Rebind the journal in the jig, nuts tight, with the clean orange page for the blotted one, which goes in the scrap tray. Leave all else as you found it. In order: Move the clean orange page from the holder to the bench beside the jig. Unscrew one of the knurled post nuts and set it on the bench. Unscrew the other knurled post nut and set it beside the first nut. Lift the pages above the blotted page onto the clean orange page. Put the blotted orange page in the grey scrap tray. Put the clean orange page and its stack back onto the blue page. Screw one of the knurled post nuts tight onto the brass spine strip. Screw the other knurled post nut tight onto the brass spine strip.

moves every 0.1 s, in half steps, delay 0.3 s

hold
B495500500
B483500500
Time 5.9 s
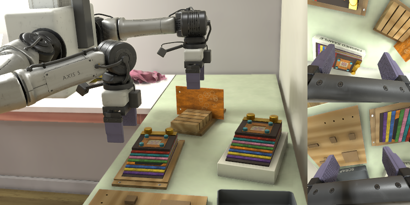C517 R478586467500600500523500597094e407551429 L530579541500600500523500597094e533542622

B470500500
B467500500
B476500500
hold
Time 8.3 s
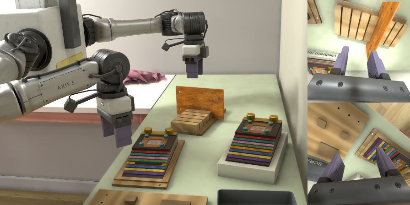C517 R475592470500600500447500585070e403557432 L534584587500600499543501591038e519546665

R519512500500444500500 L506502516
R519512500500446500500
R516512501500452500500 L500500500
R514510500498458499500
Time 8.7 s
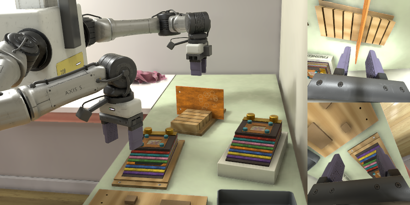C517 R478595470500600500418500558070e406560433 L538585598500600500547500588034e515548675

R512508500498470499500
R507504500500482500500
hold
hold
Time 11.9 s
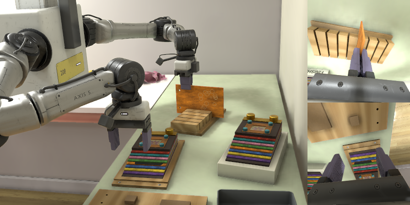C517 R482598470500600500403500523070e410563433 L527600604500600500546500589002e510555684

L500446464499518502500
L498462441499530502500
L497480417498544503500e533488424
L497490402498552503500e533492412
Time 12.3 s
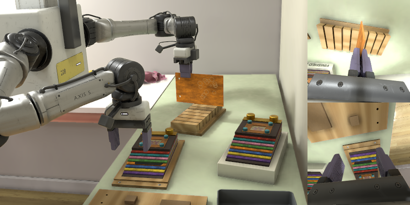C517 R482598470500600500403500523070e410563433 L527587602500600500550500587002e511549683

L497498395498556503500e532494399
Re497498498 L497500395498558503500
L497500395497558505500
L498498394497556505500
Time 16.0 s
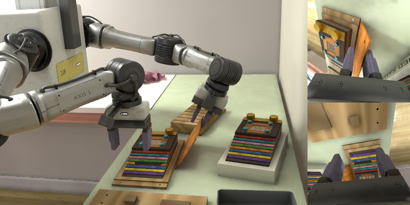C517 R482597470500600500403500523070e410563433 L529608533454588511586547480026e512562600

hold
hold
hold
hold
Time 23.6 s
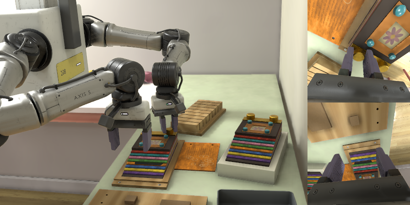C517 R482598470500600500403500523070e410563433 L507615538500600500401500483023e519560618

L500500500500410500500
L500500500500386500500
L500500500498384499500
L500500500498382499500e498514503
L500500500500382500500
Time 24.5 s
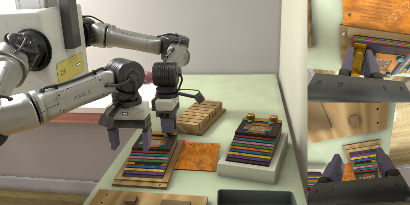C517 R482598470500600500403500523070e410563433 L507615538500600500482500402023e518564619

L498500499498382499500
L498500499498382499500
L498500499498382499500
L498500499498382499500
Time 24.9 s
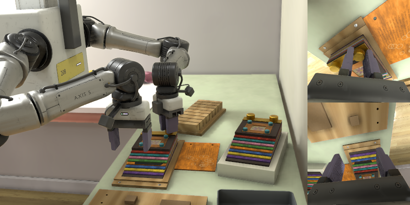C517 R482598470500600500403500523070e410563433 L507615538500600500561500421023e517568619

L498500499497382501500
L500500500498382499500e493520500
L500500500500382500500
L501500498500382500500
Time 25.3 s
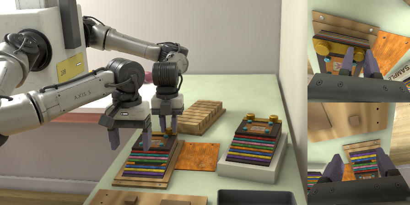C517 R482598470500600500403500523070e410563433 L507615538500600500600500493023e516573619

L499500497500382500500
L500500500500382500500e496512499
L500500500500382500500e502498501
L500500500500384500500e500500500
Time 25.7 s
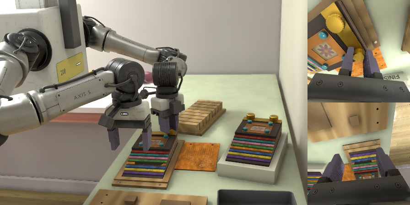C517 R482598470500600500403500523070e410563433 L507615538500600500572500569023e514578619

L500500500498382499500e502496501
L500500500498382499500
L500500500500382500500e492518497
L500500500500388500510
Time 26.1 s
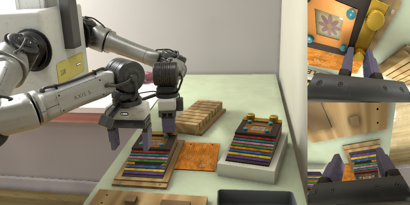C517 R482597470500600500403500523070e410563433 L507615538500600500498500600023e513580619

L500500500500424500507
hold
L500500500500532500500
L500500500500582500500
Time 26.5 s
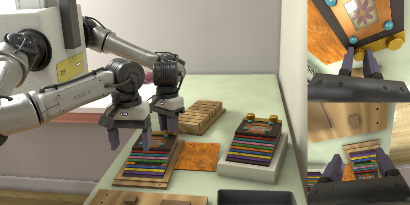C517 R482598470500600500403500523070e410563433 L507615538500600500427500568023e512583618

L500500500500610500500e516466505
L500500500500616500500
L501500498500618500500
L500500500500618500500
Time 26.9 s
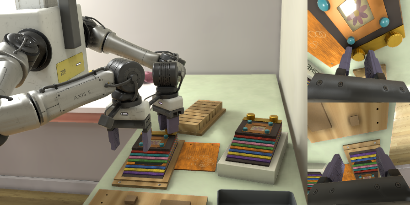C517 R482598470500600500403500523070e410563433 L507615538500600500450500587030e512582619

L500500500500618500500
L500498500502618501500
L500500500502618501500e510468499
L500500500500618500500
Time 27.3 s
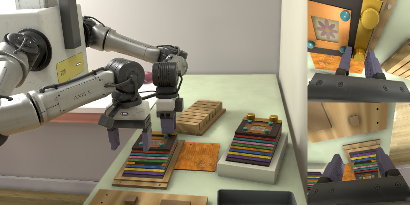C517 R482598470500600500403500523070e410563433 L507615538501600500531500595030e515576619

L502500501500616500500
L500500500500616500500
L500500500500618500500
L500500500502618501500
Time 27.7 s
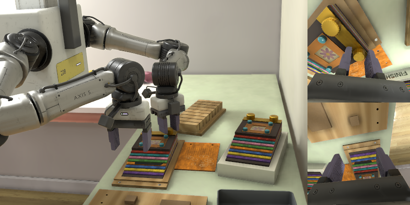C517 R482598470500600500403500523070e410563433 L507615538501600500591499540030e517570619

L500500500502618501500
L501500498500618500500e505474496
L498500499500618500500
L500498500500618500500
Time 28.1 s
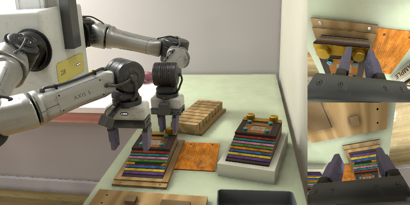C517 R482598470500600500403500523070e410563433 L507615538500600500592500460030e517567619

L499500502500618500500
L500500500500618500500
L500500500500618500500
L500500500500618500500
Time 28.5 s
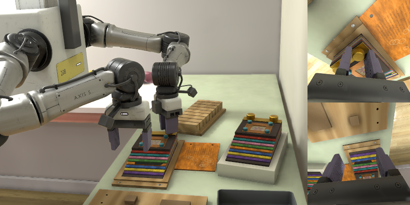C517 R482598470500600500403500523070e410563433 L507615538500600500531500405030e518562619

L500500500500616500500e502482497
L500500500500618500500
L500500500500618500500
L500500500500610500469
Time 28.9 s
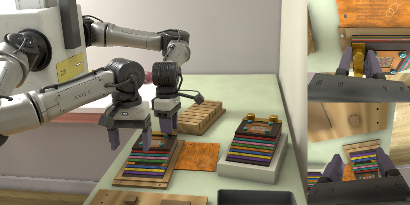C517 R482598470500600500403500523070e410563433 L507615538500600500451500413030e519560619

L500500500500576500500
L500500500500540500500
hold
hold
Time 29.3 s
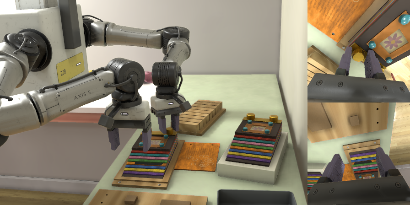C517 R482598470500600500403500523070e410563433 L507615538500600500404500474030e519558618

hold
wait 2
L500500500500456500500
L500500500500410500500e500502500
L500500500500386500500
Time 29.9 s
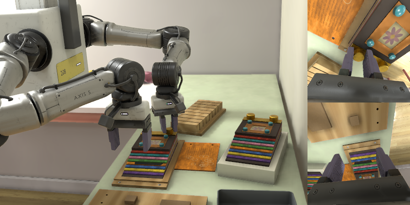C517 R482598470500600500403500523070e410563433 L507615538500600500401500483023e519557618

L500500500500384500500
L500500500500382500500
L500500500500382500500
L500500500500382500500
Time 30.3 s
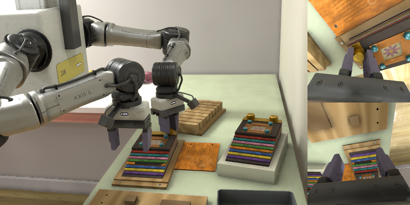C517 R482598470500600500403500523070e410563433 L507615538500600500428500430023e519558618

L500500500500382500500e497512501
L500500500500382500500
L500500500500382500500
L500500500500382500500e497516501
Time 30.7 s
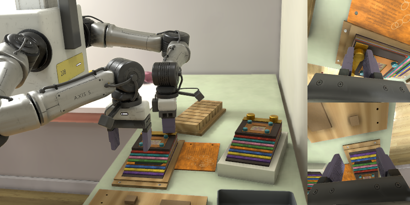C517 R482598470500600500403500523070e410563433 L507615538500600500504500400023e519561619

L500500500500382500500
L500500500498382499500
L501500498498382499500e497516501
L501500498500382500500
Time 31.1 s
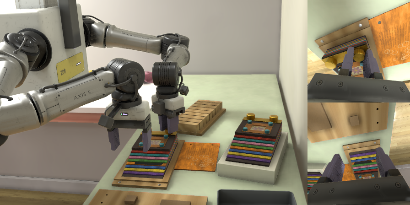C517 R482598470500600500403500523070e410563433 L507615538500600500569500428023e518564619

L501500498500382500500
L501500498500384500500
L501500498500382500500
L501500498500382500500e494518498
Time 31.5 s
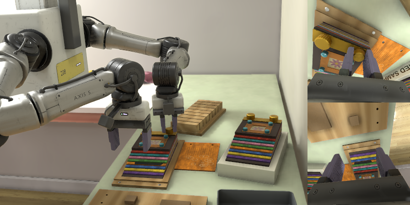C517 R482598470500600500403500523070e410563433 L507615538500600500599500514023e517568619

L500500500500382500500
L500500500500384500500
L500500500501382498500
L500500500501382498500
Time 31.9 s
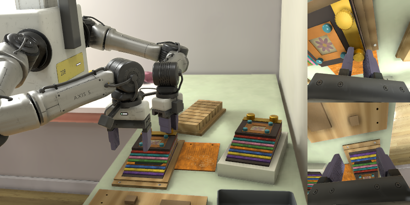C517 R482598470500600500403500523070e410563433 L507615538500600500557500582023e516573619

L500500500500382500500e491524496
L500500500500382500500
L500500500500390500510
L500500500500424500508
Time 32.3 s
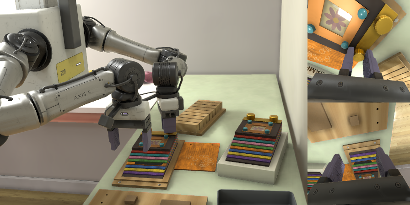C517 R482598470500600500403500523070e410563433 L507615538500600500477500597023e514578619

hold
L500500500500530500500
L500500500500582500500
L500500500500612500500e514468504
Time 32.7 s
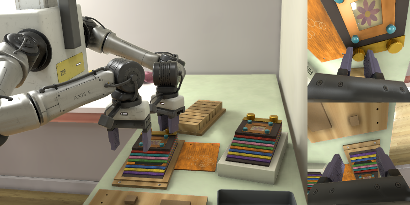C517 R482598470500600500403500523070e410563433 L507615538500600500423500564031e512583618

L500500500500618500500
L500500500500618500500
L500500500500618500500
L500500500500618500500e511470502
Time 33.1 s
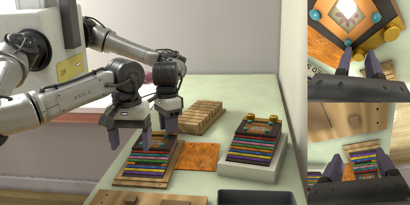C517 R482597470500600500403500523070e410563433 L507615538500600500470500595031e513580619

L500500500502616501500
L500500500502616501500
L500500500500618500500
L500500500500618500500
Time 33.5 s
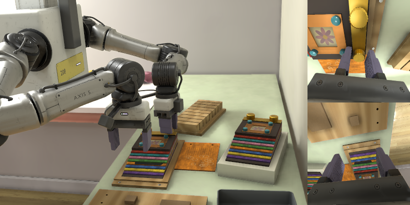C517 R482598470500600500403500523070e410563433 L507615538501600500551500586031e515574619

L500500500500618500500e507474500
L501500498500618500500
L500500500502618501500
L500500500502616501500
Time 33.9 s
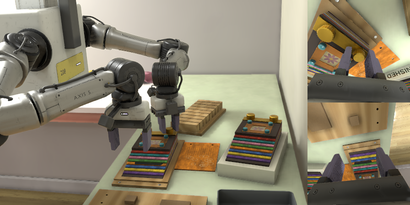C517 R482598470500600500403500523070e410563433 L507615538500600500598500521031e517570619

L500500500500618500500
L500500500500618500500
L500500500500618500500e504476501
L500500500500616500500
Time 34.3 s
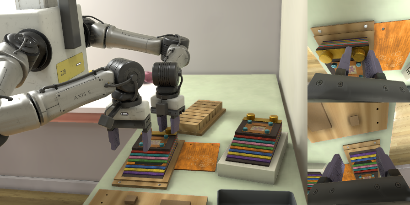C517 R482598470500600500403500523070e410563433 L507615538500600500581500442031e518565619

L500498500500618500500
L500500500500618500500
L500500500500618500500
L500500500500618500500
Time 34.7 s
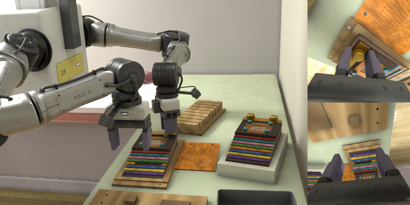C517 R482598470500600500403500523070e410563433 L507615538500600500511500401031e518561619

L500500500500618500500
L500500500500616500500e502480497
L500500500500610500469
L500500500500578500500
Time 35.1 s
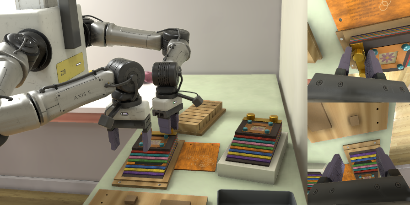C517 R482598470500600500403500523070e410563433 L507615538500600500434500425031e519559619

L500500500500540500500
hold
hold
hold
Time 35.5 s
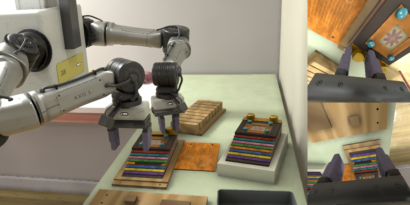C517 R482598470500600500403500523070e410563433 L507615538500600500402500481031e519557618

hold
hold
L500500500500456500500
L500500500500410500500
L500500500500386500500
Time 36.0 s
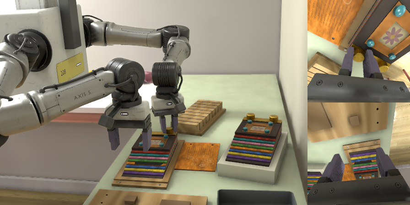C517 R482598470500600500403500523070e410563433 L507615538500600500401500483023e519556618

L500500500500384500500
L500500500500382500500e499508502
L500500500500382500500
L500500500500382500500
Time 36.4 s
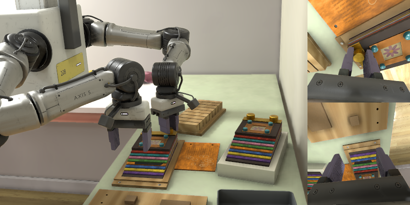C517 R482598470500600500403500523070e410563433 L507615538500600500428500430023e519558618

L500500500500382500500
L498500499500382500500
L498500499500382500500e499508502
L498500499500382500500
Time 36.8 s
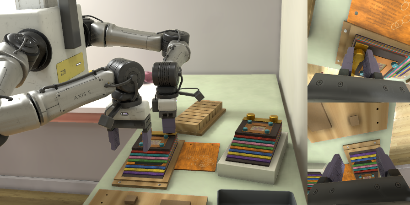C517 R482598470500600500403500523070e410563433 L507615538500600500504500400023e519561619

L498500499498384499500
L498500499498384499500
L498500499500382500500
L499500497500382500500
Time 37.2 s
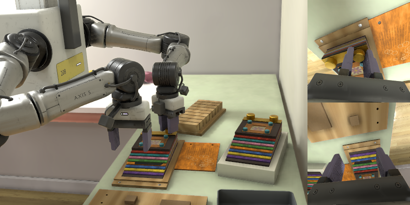C517 R482598470500600500403500523070e410563433 L507615538500600500577500436023e518563619

L499500497498382499500
L501500498498382499500e496516502
L501500498498382499500
L501500498500382500500
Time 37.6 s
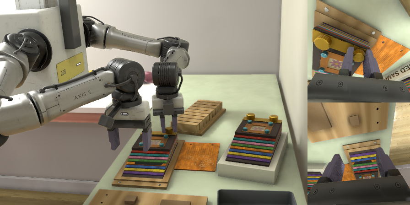C517 R482598470500600500403500523070e410563433 L507615538500600501599500513023e517568619

L501500498500382500500
L501500498498382499500
L500500500498382499500e493522500
L500500500500382500500
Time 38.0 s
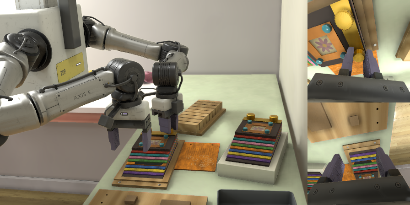C517 R482598470500600500403500523070e410563433 L507615538500600500557500582023e516572619

L500500500500382500500
L500500500500382500500
L500500500500390500510
L500500500500422500507e493516500
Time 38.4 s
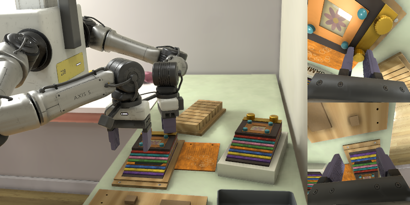C517 R482598470500600500403500523070e410563433 L507615538500600500477500597023e514577619

L500500500500468500500
L500500500500532500500
L500500500500584500500
L500500500500610500500
